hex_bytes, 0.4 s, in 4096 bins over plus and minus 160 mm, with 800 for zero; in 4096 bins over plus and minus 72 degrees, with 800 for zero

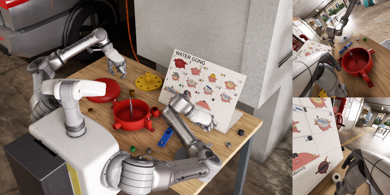R 250 1241 1330, 13 94 32, 93 0 -37, 26, tips 15 21 122, 17 80 124, 7 47 80, -11 44 72. L -189 1096 1571, 0 100 0, -81 0 58, 26, tips 15 -22 122, 17 -80 123, 6 -47 80, -11 -43 71. Base. Camera 1273, -2 62 78, 100 3 0

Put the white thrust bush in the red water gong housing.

7FB80393B800800800BF6800800800800800800800800800800800800800800800800800800BFB800800800800800800800800800800800800800800800
